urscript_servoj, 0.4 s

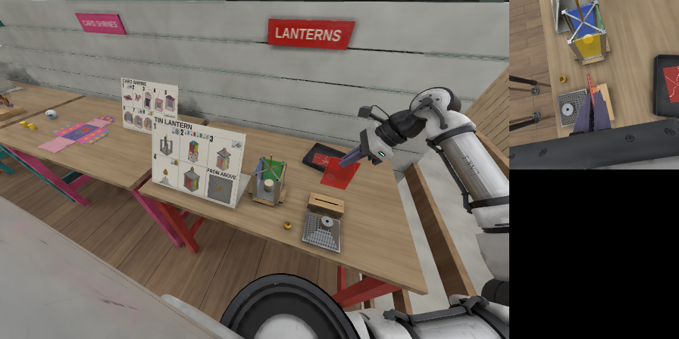R joints 67 90 -68 97 -61 96 -55, 707 -66 1050, -3 50 -87, 100 6 0, 3. Torso joints 612. Base. Camera 244 32 1406, 64 28 -71, 40 -92 0
servoj([1.1675, 1.5715, -1.1804, 1.7007, -1.0572, 1.6840, -0.9661])
rq_move(247)
set_torso([0.612])
set_base([0.000, 0.000, 0.0000])

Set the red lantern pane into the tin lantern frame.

servoj([1.0864, 1.6320, -1.1312, 1.8205, -1.0011, 1.6036, -0.7650])
rq_move(255)
set_base([0.000, 0.000, -0.0004])
